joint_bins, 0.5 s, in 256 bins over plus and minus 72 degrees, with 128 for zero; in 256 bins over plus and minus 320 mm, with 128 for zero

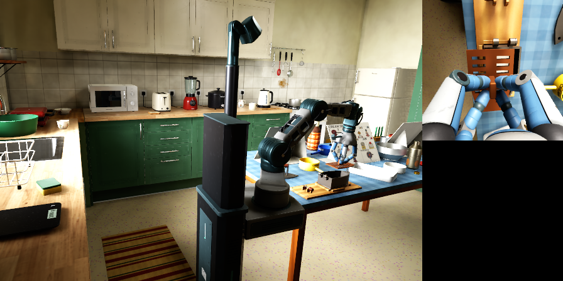R joints -56 56 39 63 -28 77 -20, 624 198 177, -1 11 -99, 68 73 7, 17, tips 0 -18 156, 18 0 156, 0 18 156, -18 0 156. Torso joints 528. Base. Camera -585 -913 633, 37 90 -24, 93 -37 3

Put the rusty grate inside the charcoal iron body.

123 125 139 125 140 120 122 3 128 128 128 128 128 128 128 128 128 128 128 128 128 128 128 128
